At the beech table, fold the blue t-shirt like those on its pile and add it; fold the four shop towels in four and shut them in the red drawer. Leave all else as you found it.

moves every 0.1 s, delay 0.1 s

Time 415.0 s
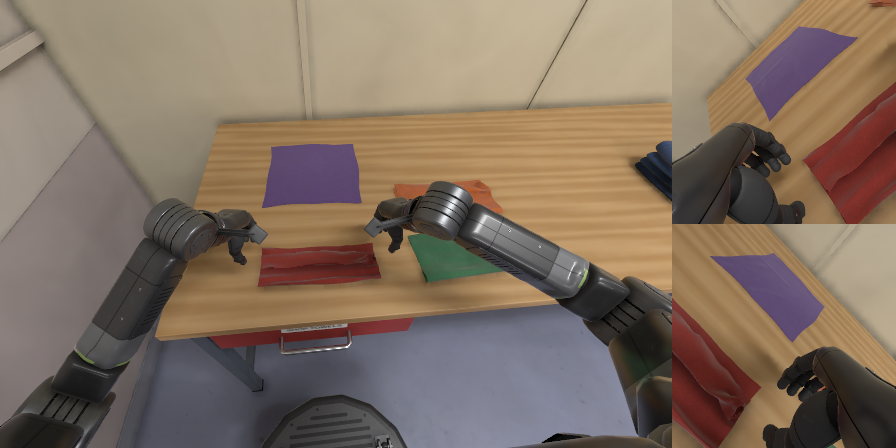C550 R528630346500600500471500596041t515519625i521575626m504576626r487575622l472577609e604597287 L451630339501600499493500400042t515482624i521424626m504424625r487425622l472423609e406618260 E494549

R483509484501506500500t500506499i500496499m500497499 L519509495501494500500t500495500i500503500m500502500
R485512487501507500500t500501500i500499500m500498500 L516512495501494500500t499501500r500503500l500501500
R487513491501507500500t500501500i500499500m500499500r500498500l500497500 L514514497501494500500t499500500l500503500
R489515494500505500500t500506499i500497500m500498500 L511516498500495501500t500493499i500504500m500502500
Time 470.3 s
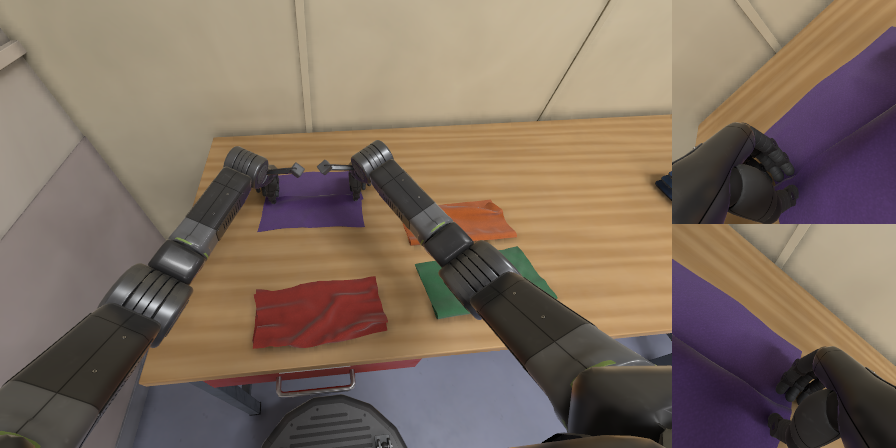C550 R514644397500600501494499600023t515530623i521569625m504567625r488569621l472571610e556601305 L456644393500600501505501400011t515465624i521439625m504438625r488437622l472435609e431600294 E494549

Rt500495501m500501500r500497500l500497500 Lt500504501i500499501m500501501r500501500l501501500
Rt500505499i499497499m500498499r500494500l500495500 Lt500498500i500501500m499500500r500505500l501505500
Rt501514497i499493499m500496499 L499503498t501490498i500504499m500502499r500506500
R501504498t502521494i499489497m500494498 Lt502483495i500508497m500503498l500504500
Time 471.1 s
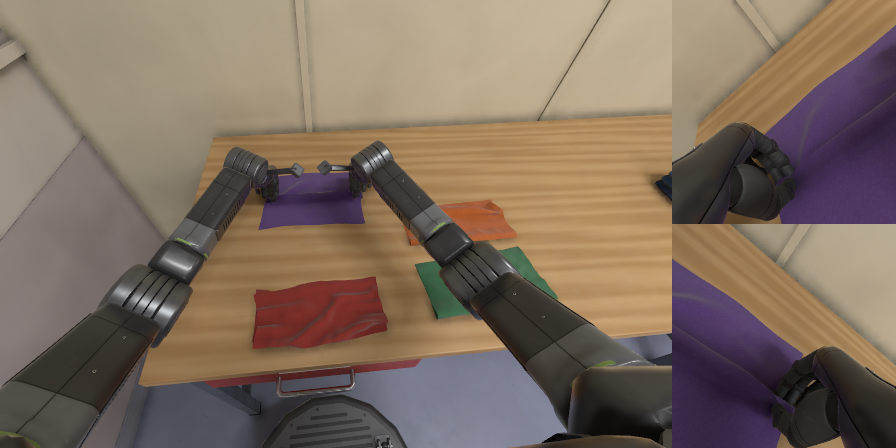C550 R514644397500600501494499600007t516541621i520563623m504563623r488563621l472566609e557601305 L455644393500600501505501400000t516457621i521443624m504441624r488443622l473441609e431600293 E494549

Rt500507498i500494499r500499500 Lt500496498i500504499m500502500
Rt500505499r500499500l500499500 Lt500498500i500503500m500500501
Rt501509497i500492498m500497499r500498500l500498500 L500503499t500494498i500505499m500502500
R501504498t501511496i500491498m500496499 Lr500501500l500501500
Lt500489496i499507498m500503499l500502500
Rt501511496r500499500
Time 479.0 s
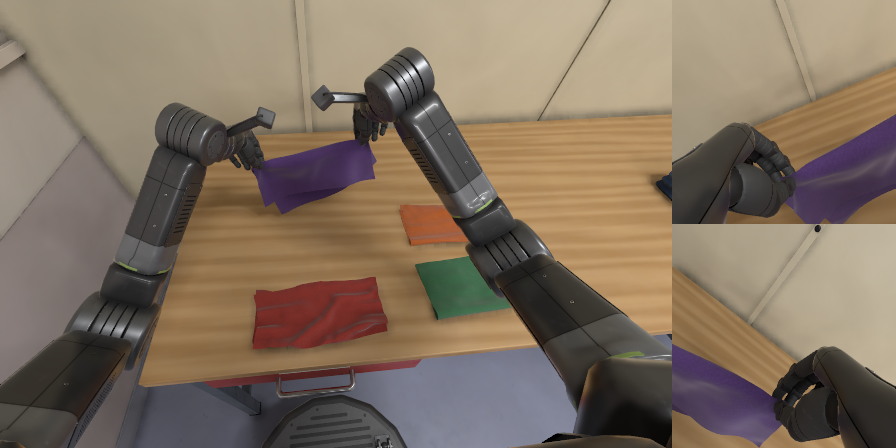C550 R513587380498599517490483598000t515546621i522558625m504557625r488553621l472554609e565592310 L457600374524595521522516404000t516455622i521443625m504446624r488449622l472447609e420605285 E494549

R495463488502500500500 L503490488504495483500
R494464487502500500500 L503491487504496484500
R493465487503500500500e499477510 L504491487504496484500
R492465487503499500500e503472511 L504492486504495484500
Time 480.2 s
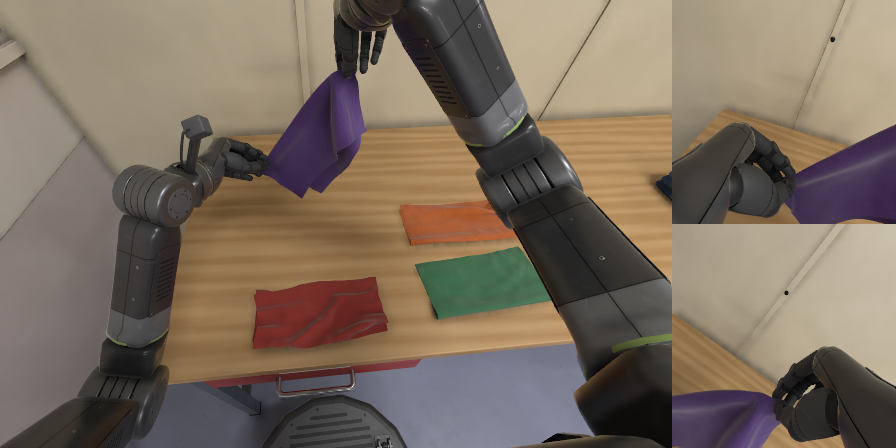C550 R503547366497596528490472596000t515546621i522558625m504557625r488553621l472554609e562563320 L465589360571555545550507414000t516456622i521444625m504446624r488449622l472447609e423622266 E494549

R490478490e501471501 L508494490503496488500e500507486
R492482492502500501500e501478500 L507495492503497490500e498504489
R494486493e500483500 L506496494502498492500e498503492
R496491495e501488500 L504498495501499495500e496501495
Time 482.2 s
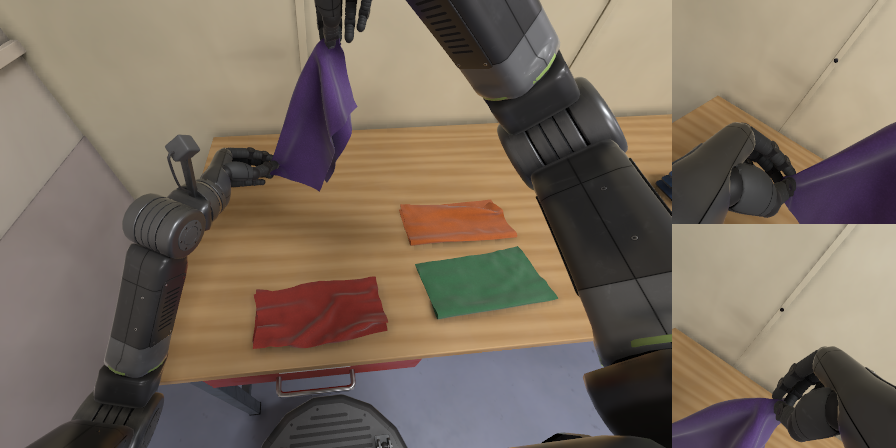C550 R497536361497595531490469594000t515546621i522558625m504557625r488553621l472554609e562547321 L469585356578534552556500417000t516456622i521443625m504446624r488447622l472445609e422625259 E494549

L499500499t499515502i500491501m500492501r500491500l500493500
L499500498t500506501i500496501m500497501r500496500
L497501497t500507500i500493500m500493500r500492500l501492500
L494502496t500501500i500499500m500498500r500497500l500496500
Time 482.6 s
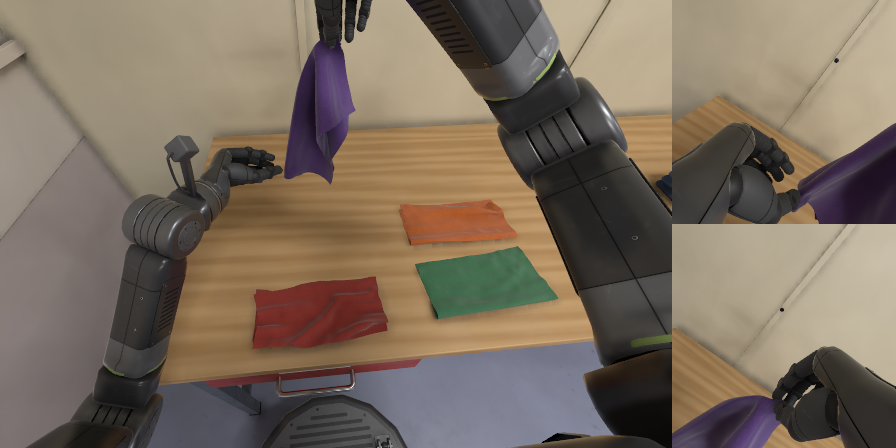C550 R497536361497595531490469594000t515546621i522558625m504557625r488553621l472554609e562547321 L469586356578535552556500417018t515470625i521437626m504437625r488437621l472437609e422625258 E494549

L490505494t500506500i500494500m500493500r500493500l500492500
L486508491t500502500i500498500m500498500r500498500l500498500
L483510489t500507500i500493500m500493500r500493500l500493500
L482512489t500502500i500499500m500499500r500499500l500499500
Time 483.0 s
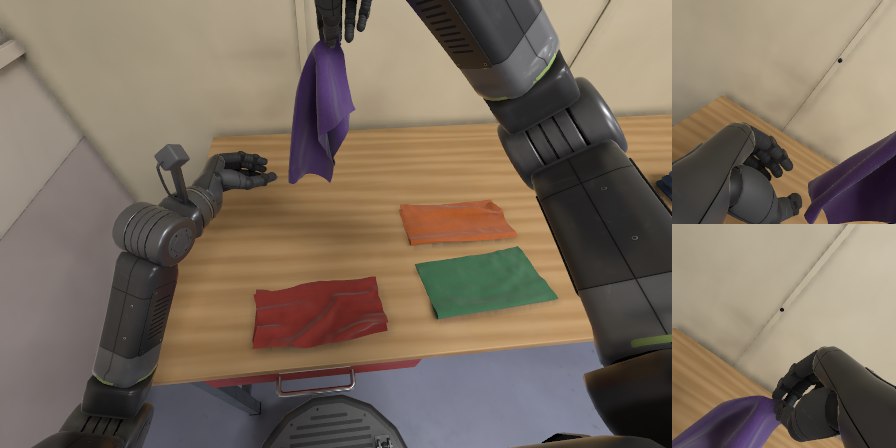C550 R497536361496595531490469594000t515546621i522558625m504557625r488553621l472554609e562547321 L465588354578535552556500417028t515474625i521432626m504431625r488431621l472429610e419625254 E494549

L483513489t500507500i500494500m500494500r500494500l500494500
L484514489t500502500i500498500m500499500r500499500l500498500
L486516488t500505500i500495500m500495500r500495500l500495500
R501499499 L487517489
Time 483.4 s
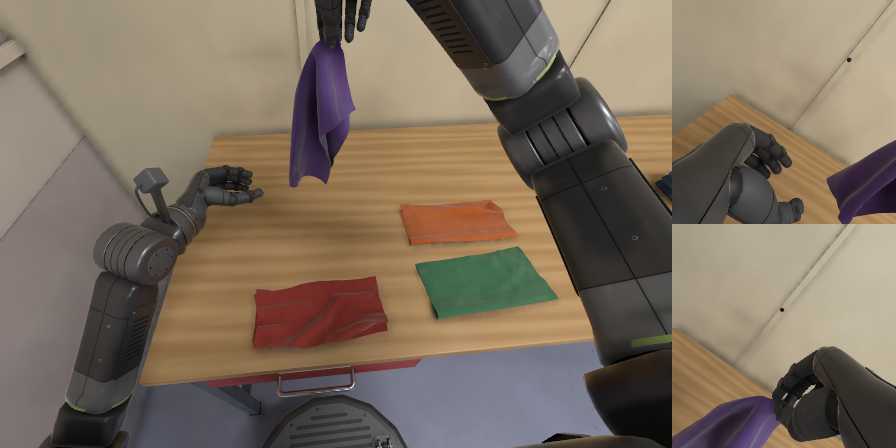C550 R497536361497595531490469594000t515546621i522558625m504557625r488553621l472554609e562547321 L458594350578534552556500417038t515480624i521427626m504427625r488426622l472425610e413626245 E494549

L490516490
L492513492e492498482
L495508494e494498488
L497505496e496499492
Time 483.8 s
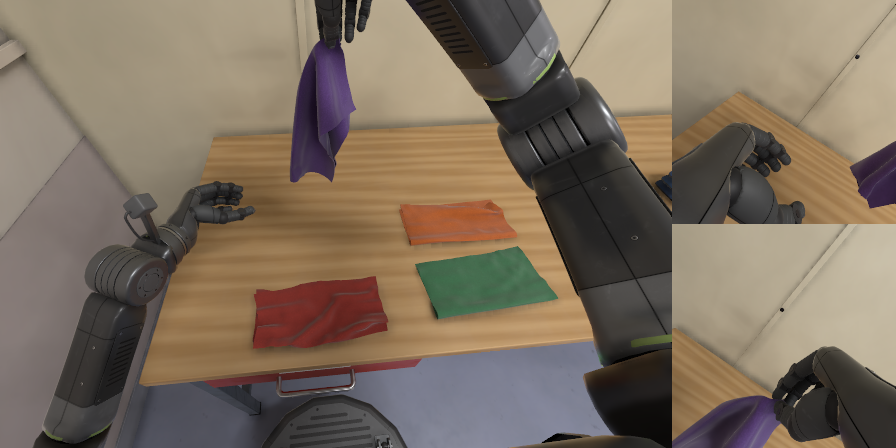C550 R498536361497595531490469594000t515546621i522558625m504557625r488553621l472554609e563547321 L453600346578534552556500417043t515482624i521424626m504424625r488423622l472422610e410626236 E494549

Le499500496
hold
hold
hold
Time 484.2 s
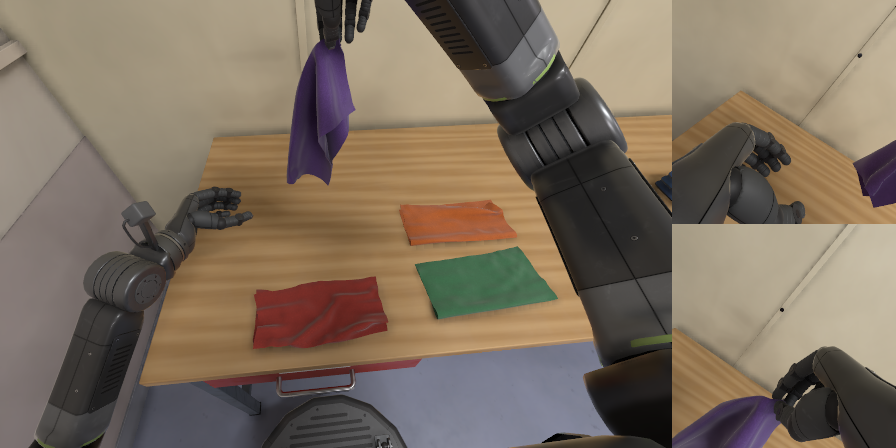C550 R498536361497595531490469594000t515546621i522558625m504557625r488553621l472554609e563547321 L452602345578534552556500417043t515482624i521424626m504424625r488423622l472422610e409626234 E494549

hold
hold
hold
hold
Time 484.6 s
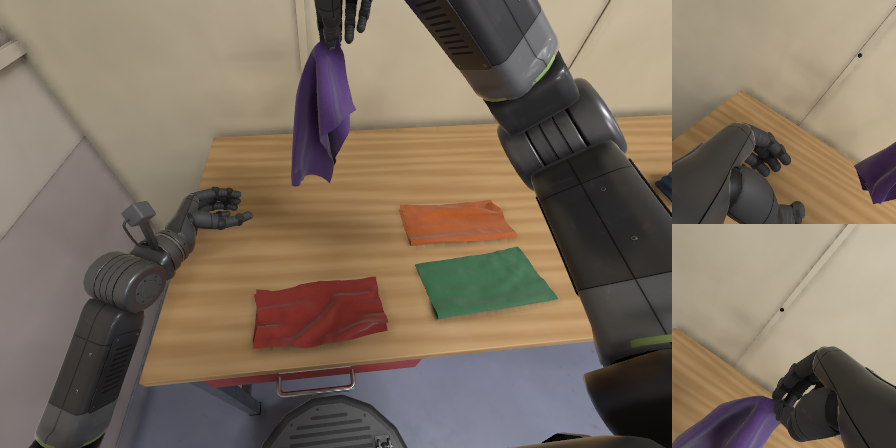C550 R498536361497595531490469594000t515546621i522558625m504557625r488553621l472554609e563547321 L452602345578534552556500417043t515482624i521424626m504424625r488423622l472422610e409626234 E494549

hold
hold
hold
hold
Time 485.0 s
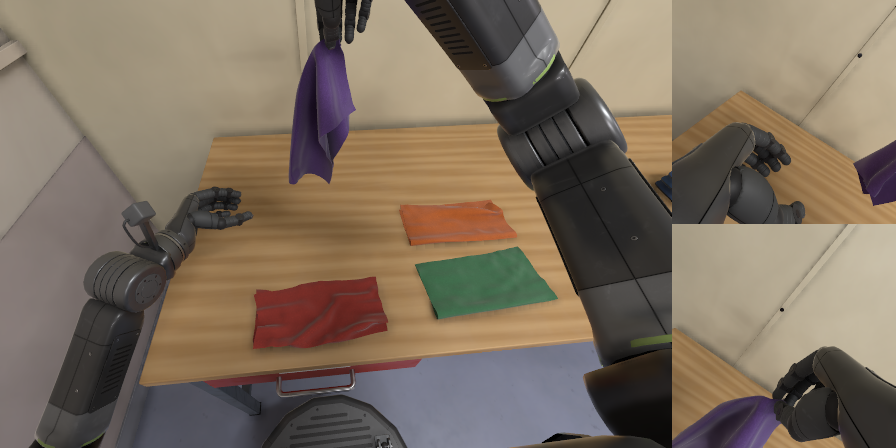C550 R498536361497595531490469594000t515546621i522558625m504557625r488553621l472554609e563547321 L453602345578534552556500417043t515482624i521424626m504424625r488423622l472422610e409626234 E494549

hold
hold
hold
hold
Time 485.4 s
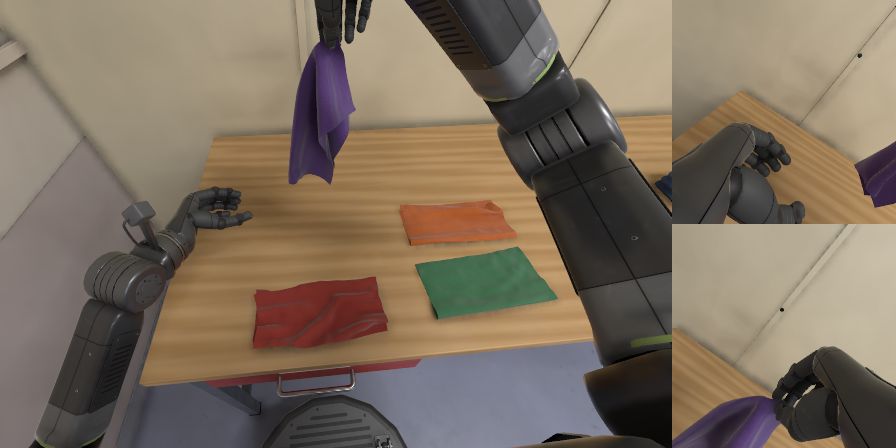C550 R498536361497595531490469594000t515546621i522558625m504557625r488553621l472554609e563547321 L453602345578534552556500417043t515482624i521424626m504424625r488423622l472422610e409626234 E494549

hold
hold
hold
hold
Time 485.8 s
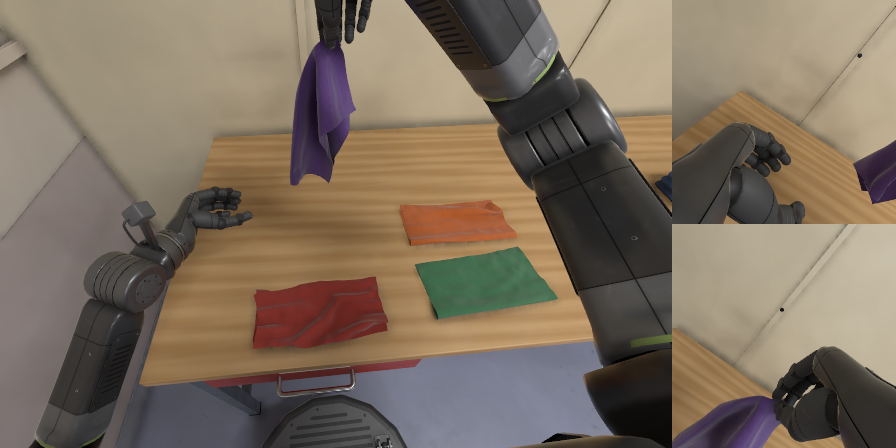C550 R498536361497595531490469594000t515546621i522558625m504557625r488553621l472554609e563547321 L453602345578534552556500417043t515482624i521424626m504424625r488423622l472422610e409626234 E494549

hold
hold
hold
hold
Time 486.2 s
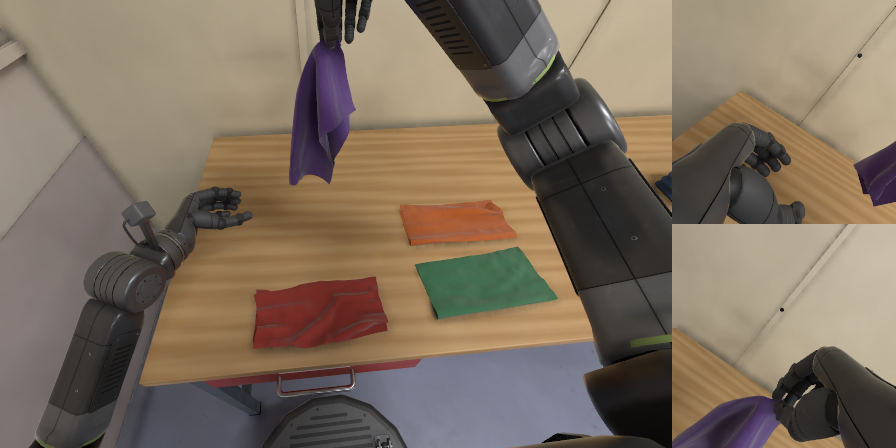C550 R498536361497595531490469594000t515546621i522558625m504557625r488553621l472554609e563547321 L453602345578534552556500417043t515482624i521424626m504424625r488423622l472422610e409626234 E494549

hold
hold
hold
Re503499500
R501499498501499501500e507496499
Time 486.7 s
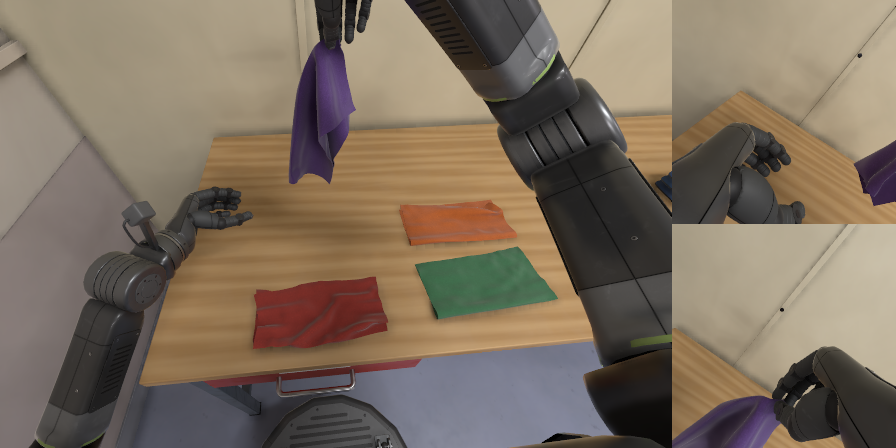C550 R498536361497595531490469594000t515546621i522558625m504557625r488553621l472554609e563547321 L453602345578534552556500417043t515482624i521424626m504424625r488423622l472422610e409626234 E494549

R501499497501497502500e509498499 L501499499500501500500
R501498497501496503500e513498498
R502500497501495503500 L501500499500501499500
R502498497502494504500 L501498499500502499500
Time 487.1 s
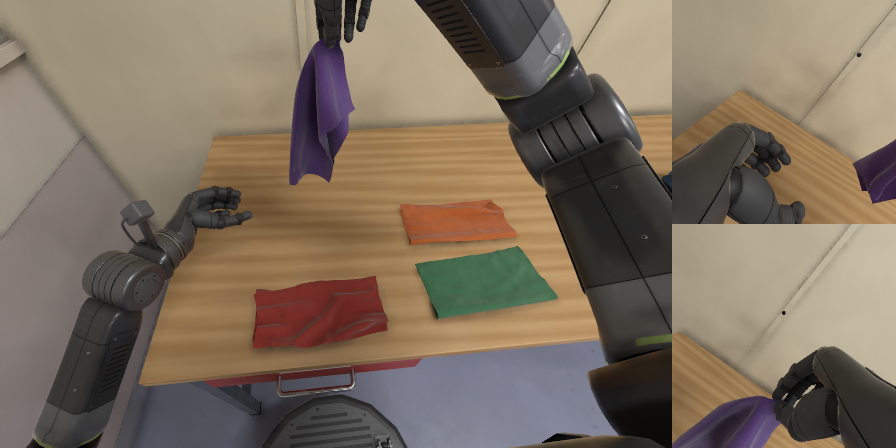C550 R497536361494595532488468594000t515546621i522558625m504557625r488553621l472554609e566546321 L453602345579534551555500416043t515482624i521424626m504424625r488423622l472422610e408625234 E494549

R502500497503492505500
R502499497503491506500 L500499499500502499500
R502499496503489507500 L500499499501503499500
R502499495504488508500 L500499499501503499500
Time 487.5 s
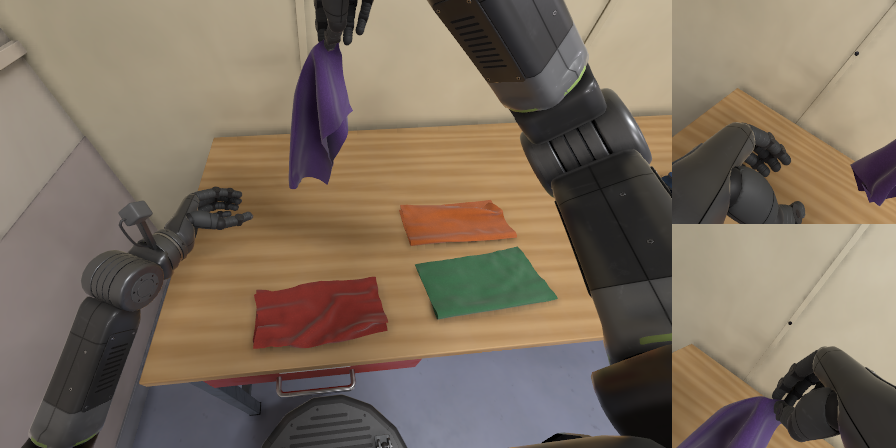C550 R497536360484593534480463591000t515546621i522558625m504557625r488553621l472554609e571550320 L453602345580533550553499415043t515482624i521424626m504424625r488423622l472422610e407625234 E494549

R502500495505487508500 L501499499501503499500
R502500496505486508500 L501499499500504499500
R502499496504485509500 L501499499500504499500
R502499496504485510500 L500499499501504499500
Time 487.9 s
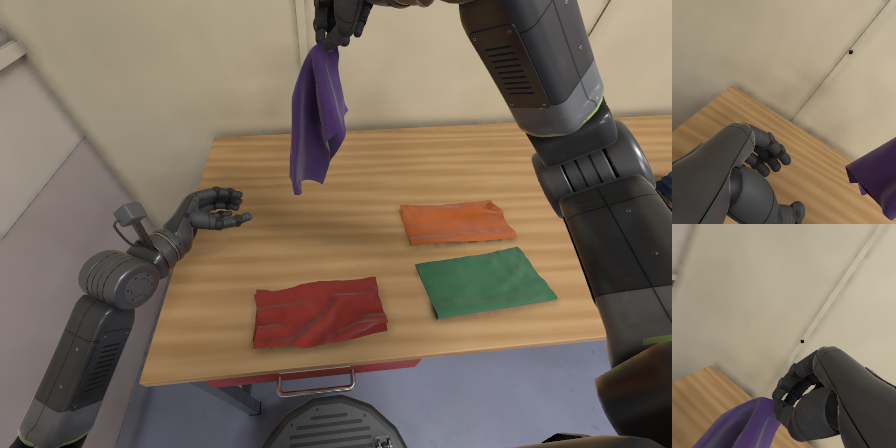C550 R497536359468588535469455584000t515546621i522558625m504557625r488553621l472554609e578559318 L453602345583532546549499413043t515482624i521424626m504424625r488423622l472422610e403623234 E494549

R501500495505485510500 L500499499501504498500
R502500495505485510500 L500499499501504498500
R502500495505485509500 L501498499501504499500
R502500496505485509500 L501499499500504499500m500501500r500501500
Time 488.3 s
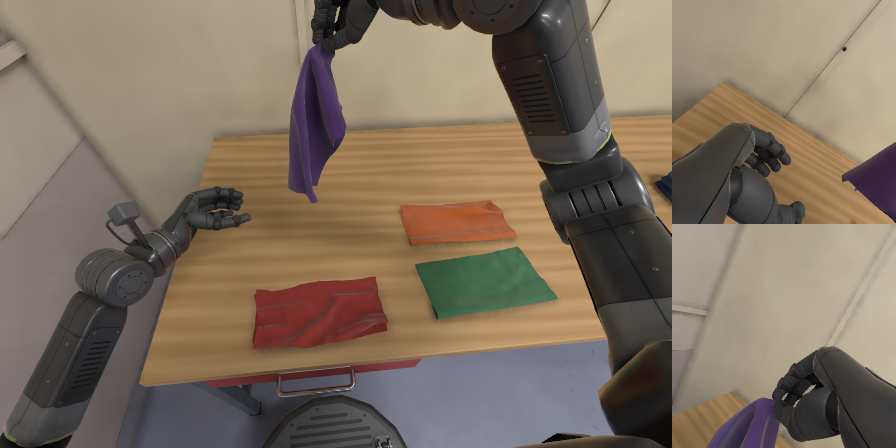C550 R497536357450580532459445573000t515546621i522558625m504557625r488553621l472554609e584568315 L453602344586529541544499410043t515482624i521424626m504424625r488423622l472422610e399620234 E494549

R501500496505485510500 L501499499500504499500
R501500497505485510500 L500499498501504498500t500499500
R501500496505485509500 L500499498501503498500t500499500
R501500496505485509500 L500499499500503499500
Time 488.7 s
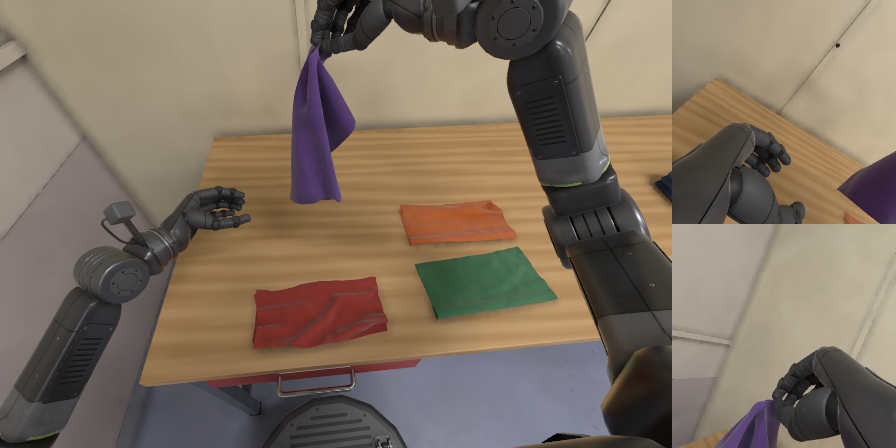C550 R496535355434571525452435559000t515546621i522558625m504557625r488553621l472554609e587577311 L453602344589528537538499408043t515482624i521424626m504425625r488424622l472422610e395618235 E494549

R501500496505485510500 L501499499500504499500
R501500497505485510500 L500499499501504499500i500501500l500501500
R500500497505485509500i498488496 L500499499501504498500
R500500497505485509500 L500499499501504498500
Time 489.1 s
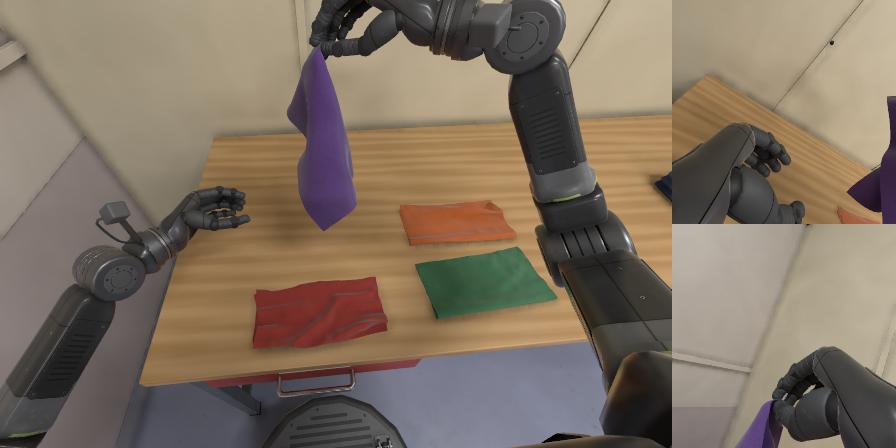C550 R496535354421560514451425544000t515546621i522558625m504556625r488553621l472554609e586585308 L453602344591526532534499406042t515482624i521424626m504425625r488424622l472422610e392615235 E494549

R500500497505485509500r500499500 L501499499501504499500
R500501497505485509500 L500499499501504499500
R500500497505485509500l500499500 L500499499500504499500e491492502
R500500497505484510500t503514494 L501499498500504498500e492493502
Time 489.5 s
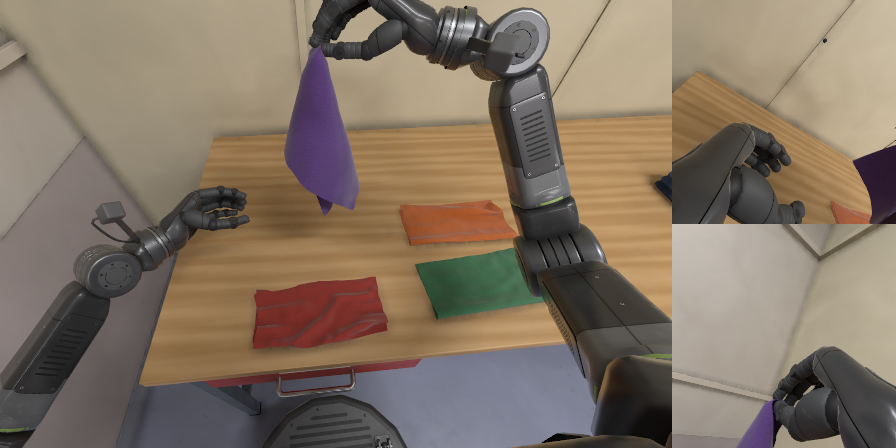C550 R496535352413549501453416528000t515546621i521558625m504556625r488552621l472554609e580591307 L453601343593523527528499404042t515482624i521425626m504425625r488424622l472423610e389613236 E494549

R500500496505485509500 L501499498501504498500
R500501496505485509500 L501499499501504499500
R500500496505485509500 L500499499501503499500
R500499497505485509500 L501498499500503499500
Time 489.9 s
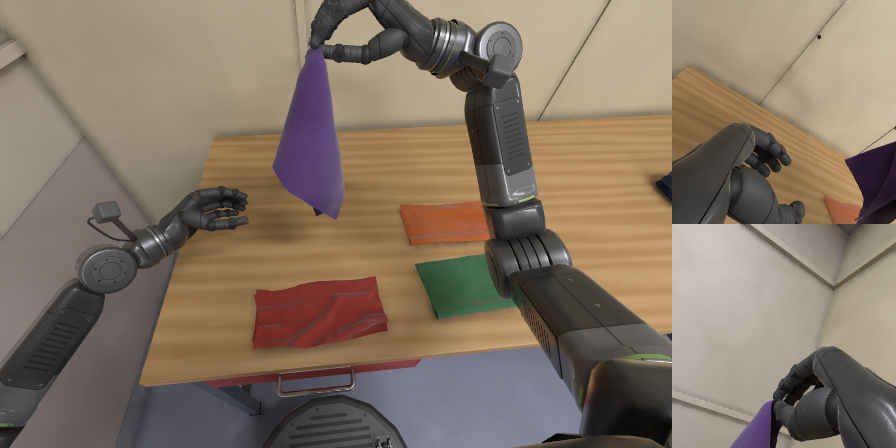C550 R495535350409538485460409513000t515546622i520558625m504556625r488552621l472554609e571594308 L454601343595521522523499403042t515482624i521425626m504425625r488424622l472423610e387610237 E494549

R499499497504486508500e486494506 L501499499500503498500
R499499497504487508500e492492506 L501499499501504499500t500499500m500501500r500501500
R500500497504489507500 L501499498501503499500
R500500497503490506500 L501498498501503499500
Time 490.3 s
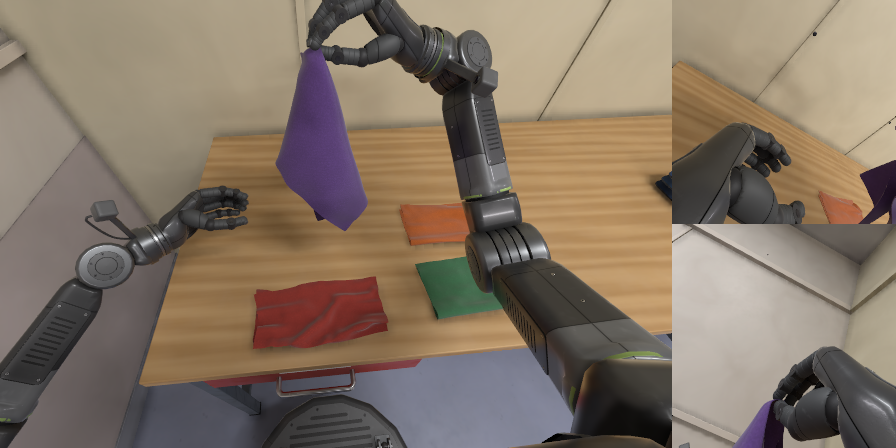C550 R495535349409528468471404500000t515546622i520558625m504556625r488552621l472554609e564592310 L454601342596519518518499402042t515482624i521425626m504425625r488424622l472423610e387610237 E494549

R500499497503491505500 L501499499500502499500
R500499498503493504500 L501499499500502499500
R501499498502494503500
R501499498501495503500 L501498499500501500500
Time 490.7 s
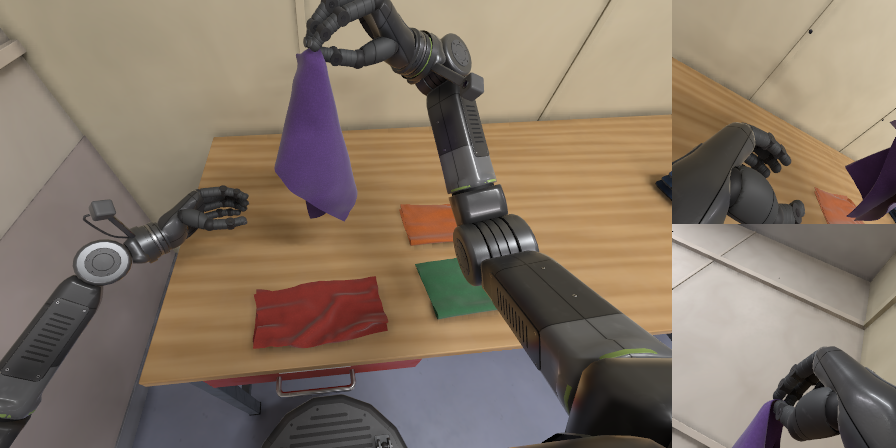C550 R495535348412523458478403493000t515546622i520558625m504556625r488552621l472554609e559590312 L454601342597518515515499401041t515481625i521425626m504426625r488425622l472423610e388611238 E494549

R501499498501497502500
hold
R501499499501499500500
hold
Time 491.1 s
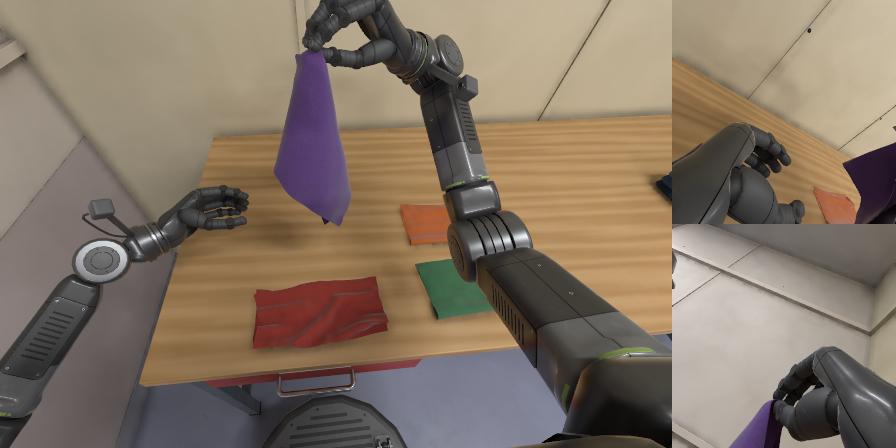C550 R495535348413521455482402490000t515546622i520558625m504556625r488552621l472554609e557589313 L454601342597518514514499401041t515481625i521425626m504426625r488425622l472423610e388611238 E494549

hold
hold
hold
hold
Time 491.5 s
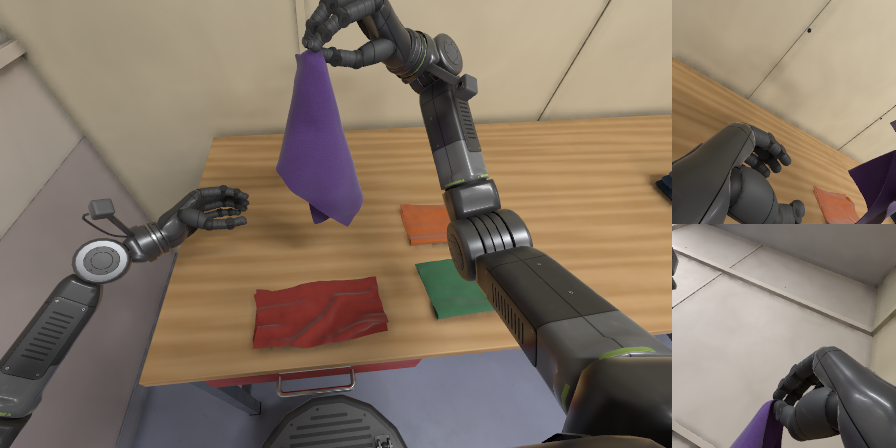C550 R495535348414521454482402490000t515546622i520558625m504556625r488552621l472554609e557589313 L454601342597518514514499401041t515481625i521425626m504426625r488425622l472423610e388611238 E494549

R502499498
hold
hold
hold
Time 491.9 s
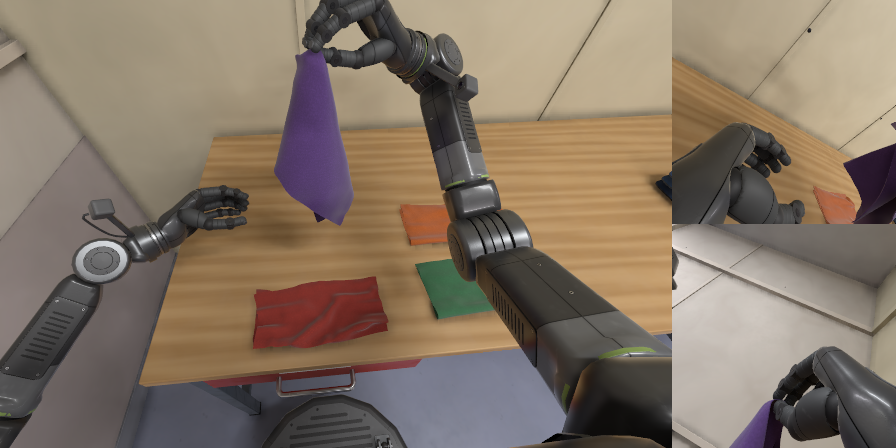C550 R495535347414521454482402490000t515546622i520558625m504556625r488552621l472554609e557589313 L454601342597518514514499401041t515481625i521425626m504426625r488425622l472423610e388611238 E494549

hold
hold
hold
hold
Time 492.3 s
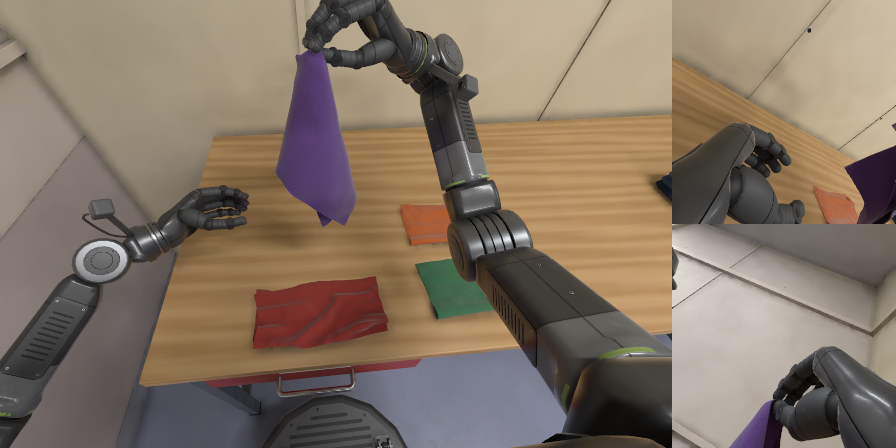C550 R495535347414521454482402490000t515546622i520558625m504556625r488552621l472554609e557589313 L454601342597518514514499401041t515481625i521425626m504426625r488425622l472423610e388611238 E494549

hold
hold
hold
hold
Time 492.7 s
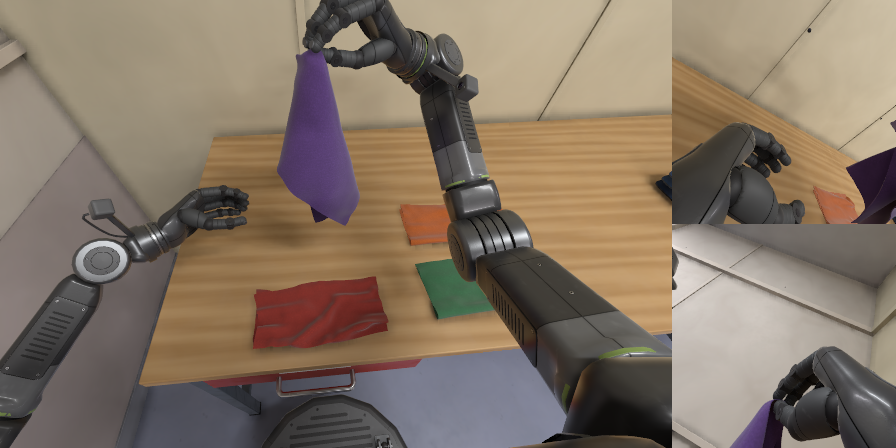C550 R495535347414521454482402490000t515546622i520558625m504556625r488552621l472554609e557589313 L454601342597518514514499401041t515481625i521425626m504426625r488425622l472423610e388611238 E494549

hold
hold
hold
hold
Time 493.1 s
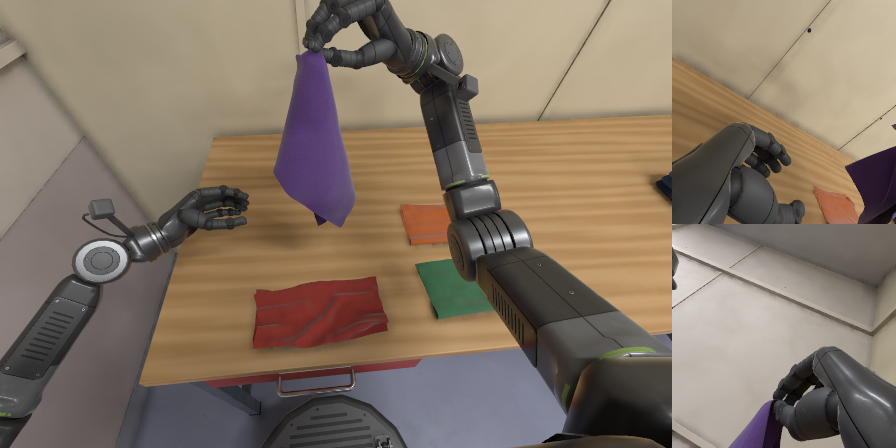C550 R495535347414521454482402490000t515546622i520558625m504556625r488552621l472554609e557589313 L454601342597518514514499401041t515481625i521425626m504426625r488425622l472423610e388611238 E494549

hold
hold
hold
hold
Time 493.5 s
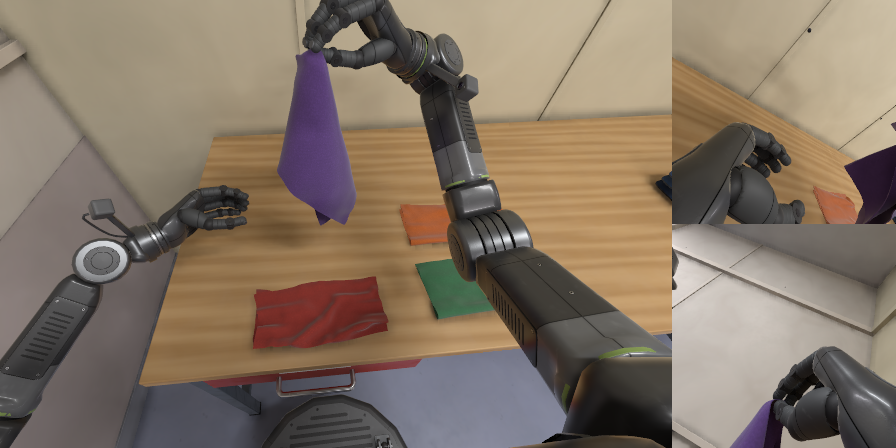C550 R495535347414521454482402490000t515546622i520558625m504556625r488552621l472554609e557589313 L454601342597518514514499401041t515481625i521425626m504426625r488425622l472423610e388611238 E494549

hold
hold
hold
hold
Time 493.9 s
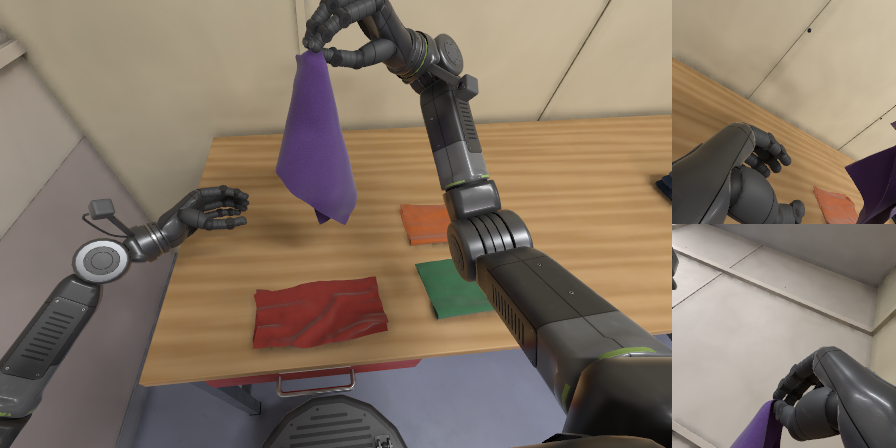C550 R495535347414521454482402490000t515546622i520558625m504556625r488552621l472554609e557589313 L454601342597518514514499401041t515481625i521425626m504426625r488425622l472423610e388611238 E494549

hold
hold
hold
hold
